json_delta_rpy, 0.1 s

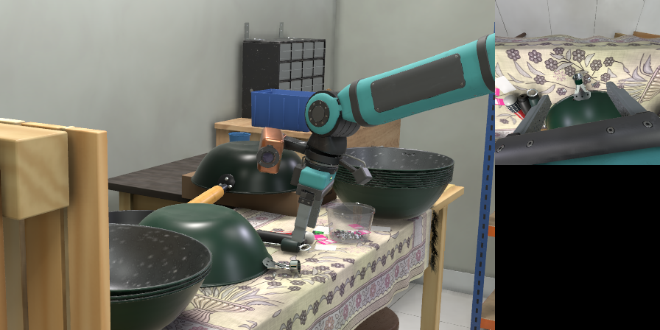R 620 395 92, 10 18 -98, -85 52 0, 94. Camera -719 845 492, 95 -24 -20, -24 -97 2

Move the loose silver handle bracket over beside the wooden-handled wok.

{}
